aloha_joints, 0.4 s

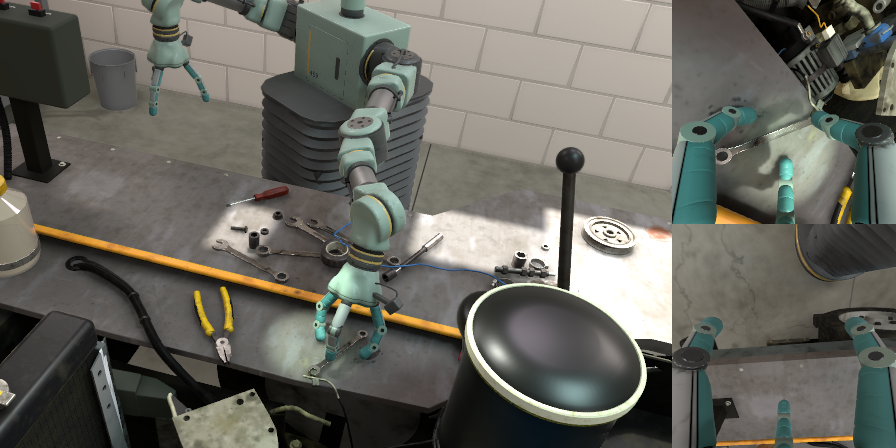R joints 113 25 -97 90 -107 114 117, 506 -109 120, 0 0 -100, 0 100 0, 142, tips 0 -82 147, 71 41 147, -71 41 147. L joints 87 28 77 30 95 85 -58, 626 675 4, 42 20 -88, 80 38 47, 73, tips 0 43 145, 41 -19 146, -40 -20 146. Torso joints 179. Camera 1146 1161 796, -56 -57 -60, -75 65 9
[1.519, 0.486, 1.337, 0.532, 1.657, 1.489, -1.020, 0.51, 0.000, 0.043, 0.145, 0.041, -0.019, 0.146, -0.040, -0.020, 0.146, 1.965, 0.437, -1.686, 1.572, -1.873, 1.990, 2.040, 1.00, 0.000, -0.082, 0.147, 0.071, 0.041, 0.147, -0.071, 0.041, 0.147, 0.179]

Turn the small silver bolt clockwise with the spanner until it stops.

[1.520, 0.442, 1.271, 0.562, 1.584, 1.492, -1.073, 0.69, 0.000, 0.042, 0.145, 0.051, -0.039, 0.146, -0.050, -0.037, 0.147, 1.967, 0.437, -1.686, 1.574, -1.872, 1.991, 2.041, 1.00, 0.000, -0.082, 0.147, 0.071, 0.041, 0.147, -0.071, 0.041, 0.147, 0.178]
